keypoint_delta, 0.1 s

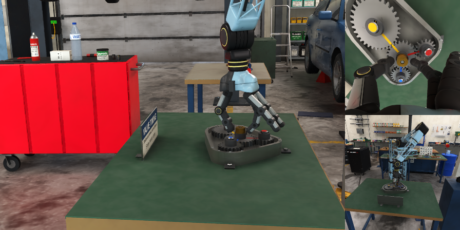R 201 363 1320, 4 100 -2, 88 -5 -47, 41, tips 0 -34 175, 30 119 162, 0 31 178, -30 121 160. Camera 446, -1 24 97, 100 3 0

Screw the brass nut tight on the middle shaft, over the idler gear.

R499500497501500483505500527t500500500i500505496m500500500r500503498
